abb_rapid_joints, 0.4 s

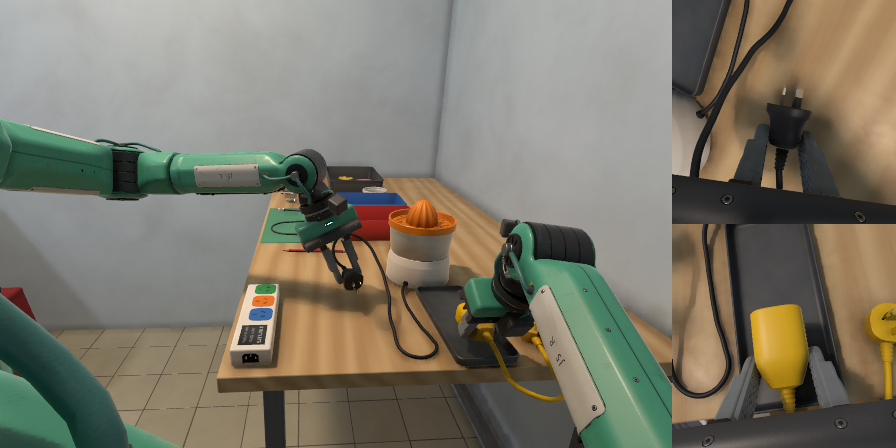R joints 48 28 -45 92 -122 76 -10, 687 -104 42, 32 44 -84, 80 -60 -1, 44. L joints 67 43 -72 102 -107 71 -60, 632 144 62, 24 -34 -91, -86 37 -36, 28. Torso joints 582. Camera 161 -339 388, 64 70 -32, 74 -67 2
T_ROB_R: MoveAbsJ [47.8,28.2,-45.3,92.5,-121.7,75.7,-10.0], vmax, fine, tool0;
T_ROB_R: g_MoveTo 43.6;
T_ROB_L: MoveAbsJ [66.5,42.6,-71.6,101.7,-106.9,70.9,-60.0], vmax, fine, tool0;
T_ROB_L: g_MoveTo 27.5;
Set_torso [582.3];

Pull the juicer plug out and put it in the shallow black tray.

T_ROB_R: MoveAbsJ [46.6,28.2,-45.9,92.0,-122.5,74.1,-10.5], vmax, fine, tool0;
T_ROB_R: g_MoveTo 33.8;
T_ROB_L: MoveAbsJ [70.6,32.4,-73.9,91.8,-104.1,73.8,-77.0], vmax, fine, tool0;
T_ROB_L: g_MoveTo 0.0;
